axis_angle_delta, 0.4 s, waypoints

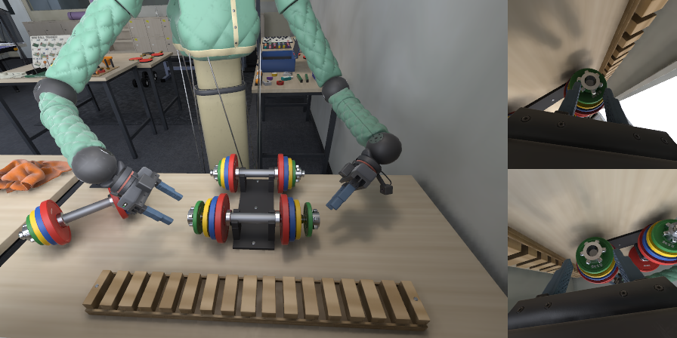R 719 -266 911, 18 68 -71, -94 34 8, 72. L 830 153 906, 29 -80 -52, 65 -24 72, 40. Base. Camera 1212 -159 1365, -78 19 -59, 26 96 -3

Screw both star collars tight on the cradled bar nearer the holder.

right position: -2.3 2.8 1.0; rotation: -0.97 -0.23 -0.12 24.1; gripper: 2.3
left position: 1.4 -3.3 3.6; rotation: 0.82 0.18 0.54 27.4; gripper: 2.3
base: 0.0 0.0 0.0
